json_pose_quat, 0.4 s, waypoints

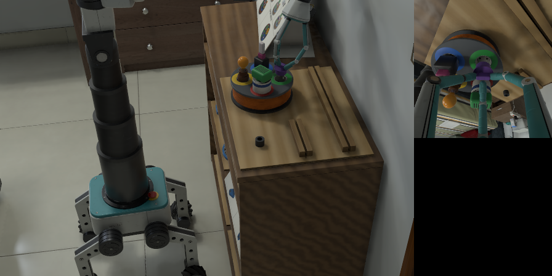R 543 -138 132, -36 -24 -90, 14 -97 20, 18, tips 0 -21 199, 17 12 199, -3 2 194. Base. Camera 113 -1674 1174, 9 76 -64, 99 -16 -5
{"arm": {"position": [0.543, -0.138, 0.132], "rotation": [0.115, 0.973, 0.052, -0.192], "gripper": 0.018, "thumb": [0.000, -0.021, 0.199], "index": [0.017, 0.012, 0.199], "middle": [-0.003, 0.002, 0.194]}, "base": [0.000, 0.000, 0.000]}

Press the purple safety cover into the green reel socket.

{"arm": {"position": [0.543, -0.138, 0.123], "rotation": [0.127, 0.970, 0.055, -0.197], "gripper": 0.003, "thumb": [0.000, -0.008, 0.195], "index": [0.004, -0.006, 0.192], "middle": [-0.003, 0.001, 0.193]}}
